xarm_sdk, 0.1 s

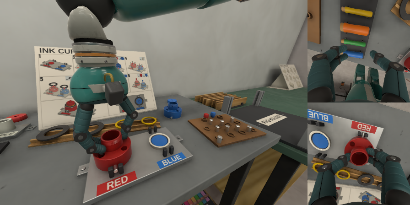R 394 -27 62, 1 -1 -100, -27 96 -1, 32, tips 0 -25 145, 12 24 146, -12 24 146. L 395 248 115, -1 2 -100, 29 -96 -2, 53, tips 0 36 146, 12 -35 146, -12 -35 146. Base. Head -23 20. Camera 192 -37 210, 86 -37 -34, -40 -92 0
right.set_servo_cartesian([394.1, -26.8, 61.9, -179.3, 0.7, -164.3])
right.set_gripper_position(216)
right.move_thumb(0.0, -25.0, 144.7)
right.move_index(11.5, 24.3, 145.5)
right.move_middle(-11.5, 24.0, 145.8)
left.set_servo_cartesian([395.3, 248.2, 114.7, -178.7, 0.0, 17.1])
left.set_gripper_position(361)
left.move_thumb(0.0, 35.8, 145.6)
left.move_index(11.5, -35.1, 146.2)
left.move_middle(-11.5, -34.5, 146.4)
base.move(0.0, 0.0, 0.0)
head.move(-23.4, 20.0)

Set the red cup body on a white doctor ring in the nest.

right.set_servo_cartesian([393.7, -27.7, 49.8, -179.1, 0.4, -164.3])
right.set_gripper_position(118)
right.move_thumb(0.0, 6.5, 130.1)
right.move_index(11.5, -0.7, 136.4)
right.move_middle(-11.5, -0.5, 137.2)
left.set_servo_cartesian([395.9, 248.2, 114.4, -178.7, 0.1, 17.0])
left.set_gripper_position(360)
left.move_thumb(0.0, 36.4, 145.5)
left.move_index(11.5, -35.7, 146.2)
left.move_middle(-11.5, -34.7, 146.4)
base.move(0.0, 0.2, 0.0)
head.move(-23.3, 20.0)
